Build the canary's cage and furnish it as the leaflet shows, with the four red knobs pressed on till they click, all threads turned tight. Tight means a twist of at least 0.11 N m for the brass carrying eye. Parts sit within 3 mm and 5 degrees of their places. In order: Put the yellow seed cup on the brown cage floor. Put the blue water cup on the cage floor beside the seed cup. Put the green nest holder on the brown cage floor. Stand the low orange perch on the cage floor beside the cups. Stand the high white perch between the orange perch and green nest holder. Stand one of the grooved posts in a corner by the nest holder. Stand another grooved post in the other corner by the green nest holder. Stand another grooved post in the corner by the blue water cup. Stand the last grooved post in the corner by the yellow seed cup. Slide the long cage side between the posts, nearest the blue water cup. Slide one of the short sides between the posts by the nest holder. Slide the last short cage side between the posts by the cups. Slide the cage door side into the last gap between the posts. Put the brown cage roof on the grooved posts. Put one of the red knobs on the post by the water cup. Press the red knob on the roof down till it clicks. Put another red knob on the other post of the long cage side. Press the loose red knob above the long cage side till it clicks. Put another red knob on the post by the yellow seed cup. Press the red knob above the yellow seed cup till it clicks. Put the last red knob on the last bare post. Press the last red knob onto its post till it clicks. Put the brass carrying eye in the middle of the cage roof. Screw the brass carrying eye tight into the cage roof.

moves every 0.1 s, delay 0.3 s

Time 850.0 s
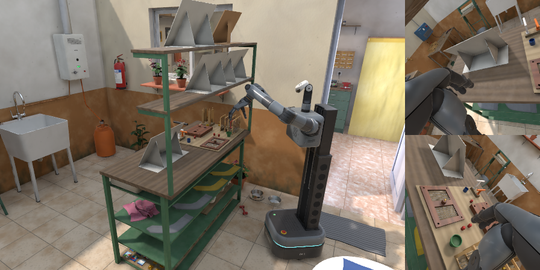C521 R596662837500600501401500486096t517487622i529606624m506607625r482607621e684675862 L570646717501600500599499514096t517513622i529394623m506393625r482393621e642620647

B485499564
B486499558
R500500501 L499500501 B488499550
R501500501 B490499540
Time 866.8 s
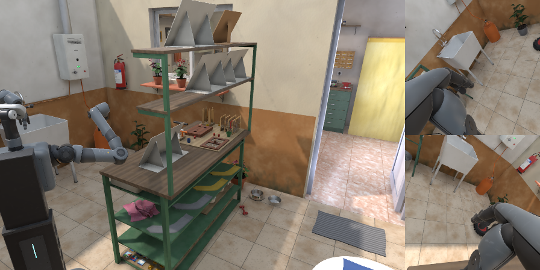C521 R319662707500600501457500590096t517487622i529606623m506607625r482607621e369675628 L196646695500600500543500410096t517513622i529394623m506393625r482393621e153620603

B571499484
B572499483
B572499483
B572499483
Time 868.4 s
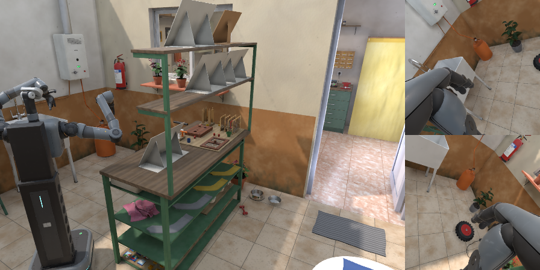C521 R304662798501600500474500596096t517487622i529606623m506607625r482607621e339675714 L182647809500600499527499404096t517513622i529394623m506393625r482393621e122620729

B524500496
L500499498 B518500496
B512500496
B506500497
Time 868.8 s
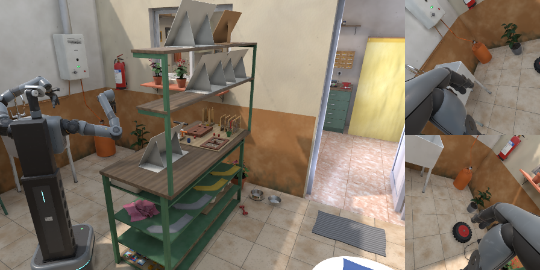C521 R303662811501600500476500597096t517487622i529606623m506607625r482607621e337675725 L181647824500600499525499403096t517513622i529394623m506393625r482393621e119620744

B504500496
B508500492
B515499485
B523499479
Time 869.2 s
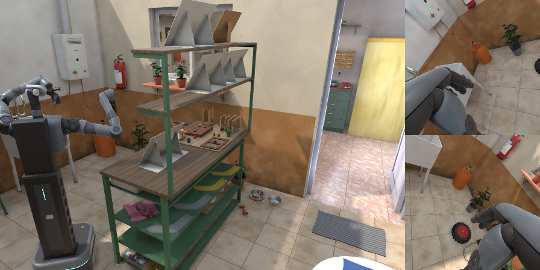C521 R303662813501600500476500597096t517487622i529606623m506607625r482607621e336675728 L181646826500600499524499403096t517513622i529394623m506393625r482393621e119620748

R501502504 B530499476
L501502504 B537499473
B544499466
B549498460
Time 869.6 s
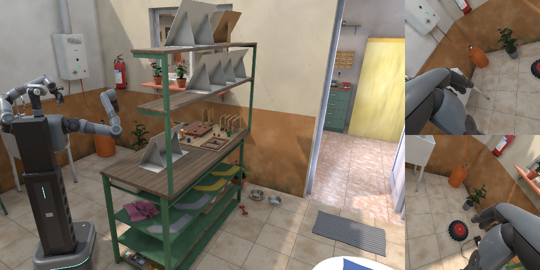C521 R309662816501600501482500598096t517487622i529606623m506607625r482607621e337675730 L188646837500600500518500402096t517513622i529394623m506393625r482393621e121620764

L501500501 B555498455
B559497451
B563497448
R501501500 B566497445
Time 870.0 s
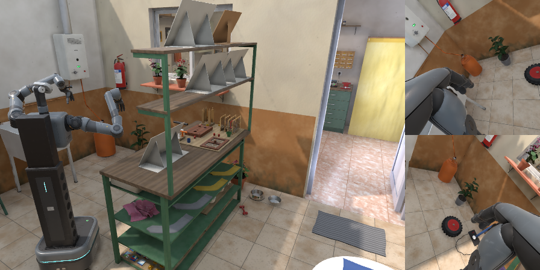C521 R320662825501600500494500600096t517487622i529606623m506607625r482607621e337675736 L202646860500600500506500400096t517513622i529394623m506393625r482393621e128620796

B569496445
R501500500 B570496442
B570496443
B569496444
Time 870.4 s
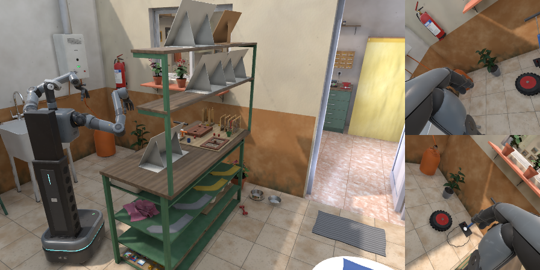C521 R338662834501600500511500599096t517487622i529606623m506607625r482607621e339675744 L228646890500600500489500401096t517513622i529394623m506393625r482393621e143620838

B568496444
B567496445
B564497449
B560497452
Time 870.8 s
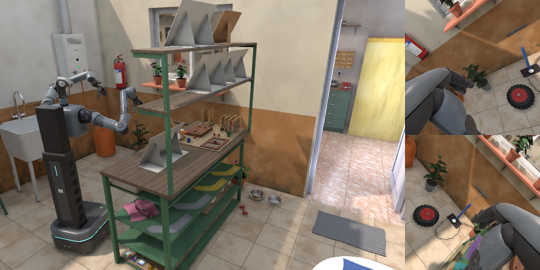C521 R358662841501600500529500596096t517487622i529606623m506607625r482607621e343675751 L259646915500600499471499404096t517513622i529394623m506393625r482393621e167620879

B554497455
R499499498 B550497458
B544498465
B538498472
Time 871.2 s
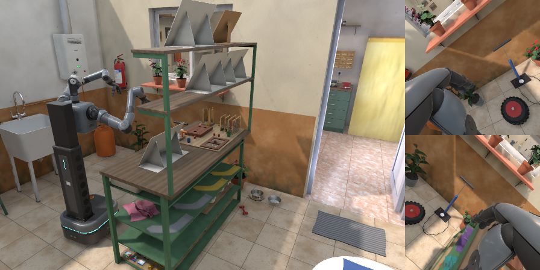C521 R376662844501600500543500590096t517487622i529606623m506607625r482607621e347675758 L291647933500600499457499410096t517513622i529394623m506393625r482393621e193620912

B531499477
R498499500 L498499499 B524499483
L497499499 B517499490
B509499495
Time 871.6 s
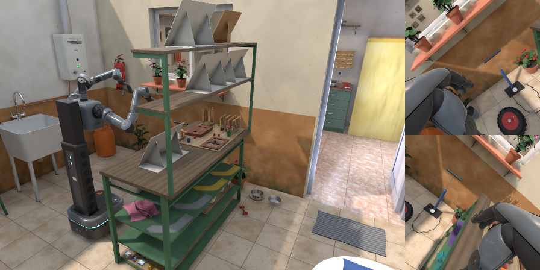C521 R388662844500600500552500585096t517487622i529606623m506607625r482607621e350675761 L312647941499600499448499415096t517513622i529394623m506393625r482393621e213620930

hold
hold
hold
hold
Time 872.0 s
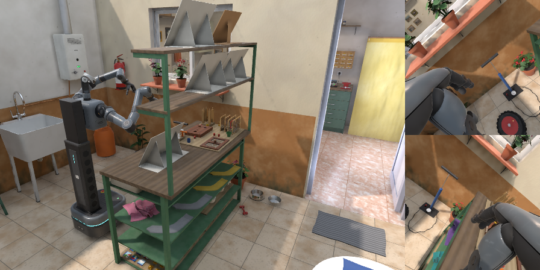C521 R391662845500600500554500584096t517487622i529606623m506607625r482607621e352675763 L317647944499600499446499416096t517513622i529394623m506393625r482393621e217620934

hold
hold
hold
hold
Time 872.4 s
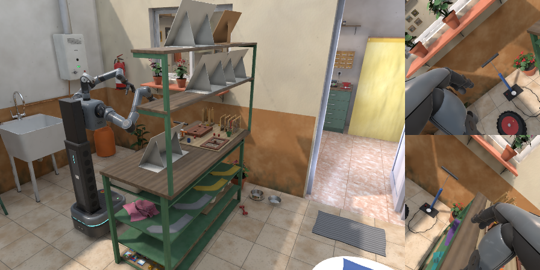C521 R391662845501600500554500584096t517487622i529606623m506607625r482607621e352675763 L316646943500600500446499416096t517513622i529394623m506393625r482393621e217620934

hold
hold
R500498500 L500498500 B500500500
R500492500e500492500 L500492500e500492500
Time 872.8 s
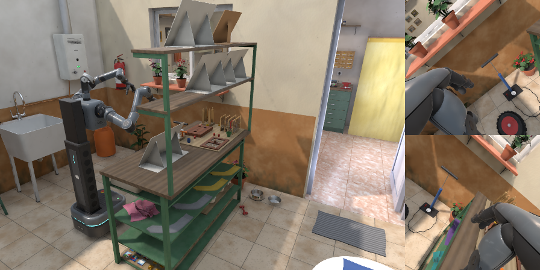C521 R391662844501600500554500584096t517487622i529606623m506607625r482607621e352675763 L317646943500600500446500416096t517513622i529394623m506393625r482393621e217620934

R500484500e500484500 L500484500e500483500
R499480500e500480500 L499480500e500479500
R499482500e499482500 L499482500e500482501
R500488500e499488499 L500488500e500488500
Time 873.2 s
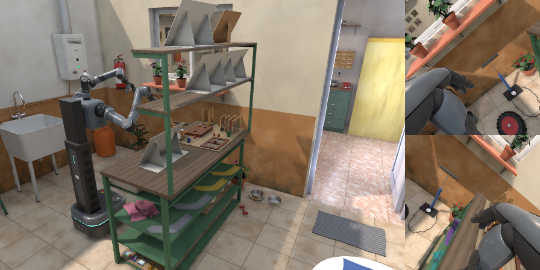C521 R391658844501600500554500584096t517487622i529606623m506607625r482607621e352671763 L317643943500600500446499416096t517513622i529394623m506393625r482393621e218617934

hold
hold
R500500500 L500500500
hold
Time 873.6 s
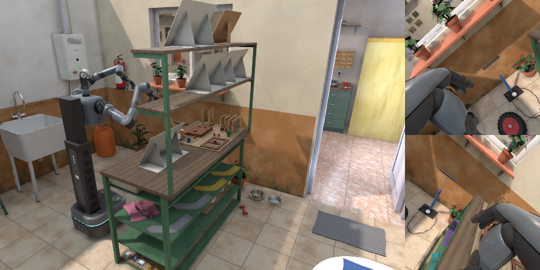C521 R391653844501600500554500584096t517487622i529606623m506607625r482607621e352666762 L317637943500600500446499416096t517513622i529394623m506393625r482393621e218611934

hold
B502500500
B509500499
B519500498
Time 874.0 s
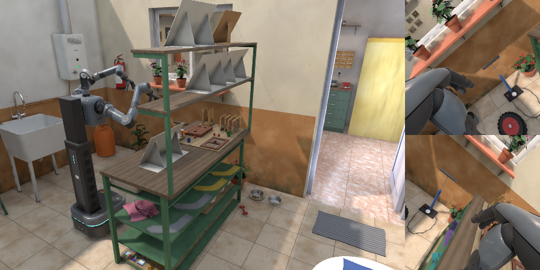C521 R391653844501600500554500584096t517487622i529606623m506607625r482607621e352666762 L317637943500600500446500416096t517513622i529394623m506393625r482393621e217611934

B530500500
B540500503
B549501502
B555501500
